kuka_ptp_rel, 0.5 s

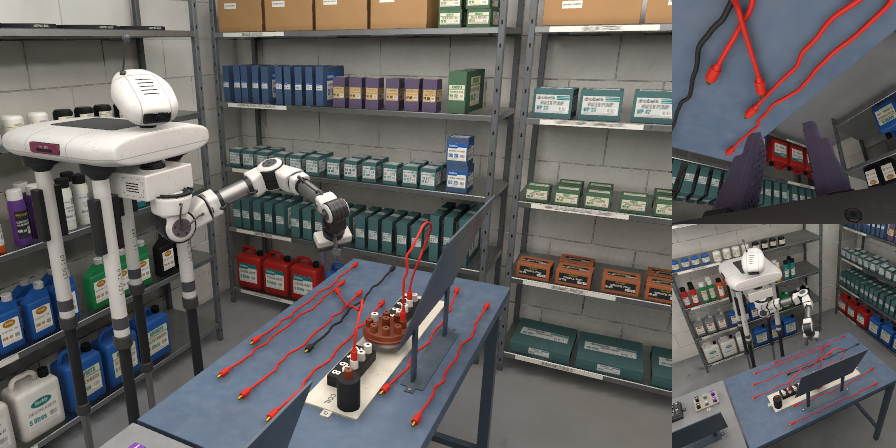R joints -64 110 96 98 -98 -109 11, 673 224 172, -31 40 -87, -67 -73 -10, 32. Torso joints 672. Base. Camera 1472 -1234 835, -45 84 -31, 88 47 -1

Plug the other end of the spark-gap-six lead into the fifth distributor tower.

PTP_REL {A1 2.34, A2 -2.03, A3 16.14, A4 -5.23, A5 8.20, A6 2.38, A7 13.28}
SET_torso({t1 1.1})
